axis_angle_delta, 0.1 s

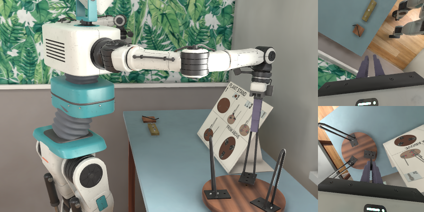R 409 -590 225, -12 -6 -99, 88 46 -13, 8. L 440 319 281, 0 0 -100, -98 -20 0, 18. Base. Camera -637 -1308 666, 61 74 -29, 77 -63 3

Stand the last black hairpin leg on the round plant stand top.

right position: 0.3 0.2 -0.2; rotation: 0.02 0.02 1.00 0.5; gripper: 0.0
left position: 0.0 0.0 0.0
base: 0.0 0.0 0.0
